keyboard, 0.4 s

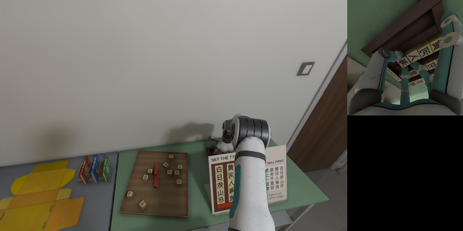R 316 830 698, 0 100 1, 99 0 14, 27, tips 0 -21 146, 101 -33 138, 12 18 146, -13 17 146, -102 -33 138. Base. Camera 876, 0 58 81, 100 0 0

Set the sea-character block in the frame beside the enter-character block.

> thumb 0 -4 1 middle 1 5 2 ring -2 0 0
